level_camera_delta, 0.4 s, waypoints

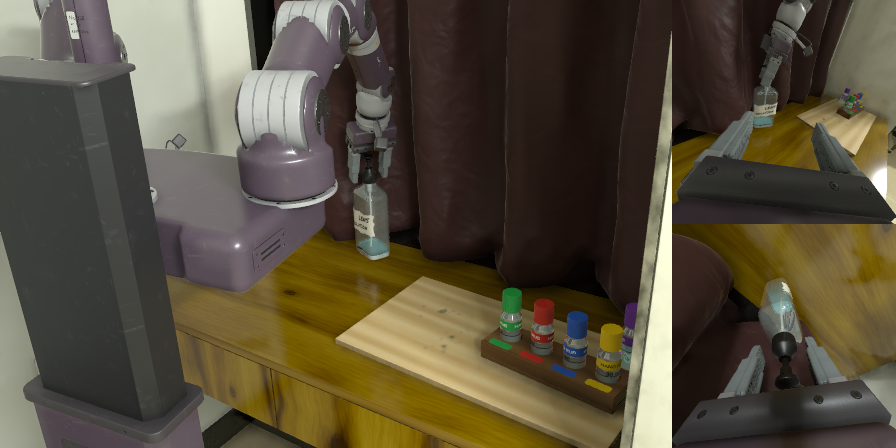R 33 582 1507, -10 96 26, -94 0 -33, 58. L -226 564 1423, 99 14 6, 6 0 -100, 81. Base. Camera 770, -3 42 91, 100 6 0

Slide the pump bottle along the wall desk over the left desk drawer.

R502482494500500500500 L500500500 B500500500
